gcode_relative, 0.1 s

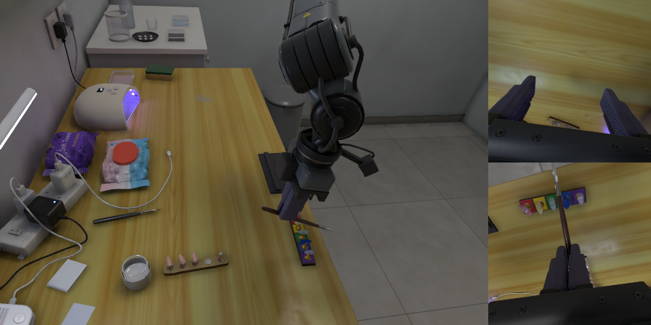R 344 -173 112, 18 -1 -98, 4 100 0, 7. L 434 167 116, 12 0 -99, 0 100 0, 94. Base. Camera 512 207 540, -16 -76 -63, -99 16 7

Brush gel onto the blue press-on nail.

T1 G91 G1 X11.7 Y0.8 Z0.8 A-0.3 B-1.4 C0.0 S7.2
